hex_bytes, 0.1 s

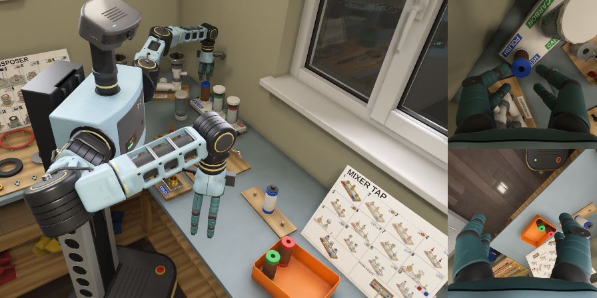R 16 659 591, 0 100 0, 17 0 98, 112, tips 19 -66 131, 19 66 131, -19 66 131, -19 -66 131. L -18 878 1652, 0 100 -1, -21 -1 -98, 40, tips 18 28 131, 19 -28 131, -19 -28 131, -19 28 131. Base. Camera 1061, 5 63 78, 100 -8 0

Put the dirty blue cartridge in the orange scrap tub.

800800800800800800000800800800800800800800800800800800800800800800800800800A3B800800800800800800800800800800800800800800800
